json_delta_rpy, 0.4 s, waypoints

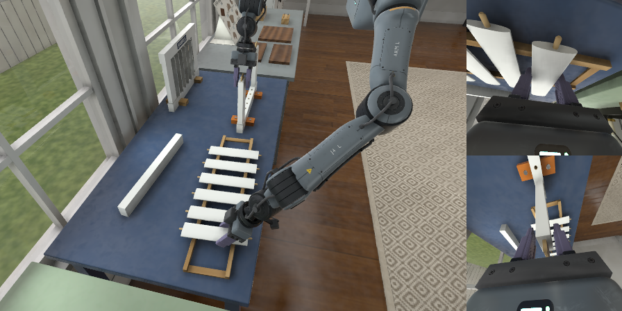R 447 132 224, 1 37 -93, -100 4 0, 37. L 398 696 42, 54 2 -84, -4 100 0, 47. Base. Camera 286 1113 767, 14 -71 -68, -98 -20 0

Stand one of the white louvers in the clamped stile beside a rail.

{"right": {"position": {"x": -0.3, "y": -0.6, "z": 58.2}}, "left": {"position": {"x": -14.2, "y": -48.0, "z": 70.3}, "rotation": {"roll": -3.8, "pitch": -4.0, "yaw": -5.1}, "grip": 0.39}, "base": {"forward": 0.4, "left": 0.0, "turn_left": 0.0}}
